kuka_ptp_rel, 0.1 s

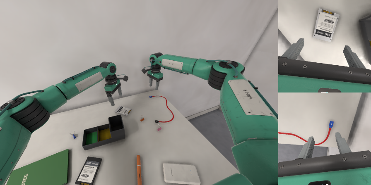R joints 102 36 -107 62 -77 86 94, 748 -331 120, 0 1 -100, 94 35 0, 53. L joints 89 4 -83 57 91 -93 -71, 700 -45 107, -7 -10 -99, -83 56 0, 100. Torso joints 460. Base. Head -17 35. Camera 140 -28 538, 78 -24 -58, -29 -96 0

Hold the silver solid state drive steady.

R: PTP_REL {A1 -0.50, A2 -0.87, A3 -1.78, A4 -1.55, A5 1.14, A6 -1.83, A7 3.50}
L: PTP_REL {A1 -0.20, A2 -0.29, A3 -0.96, A4 -0.60, A5 0.54, A6 0.68, A7 -1.71}
SET_torso({t1 -4.3})
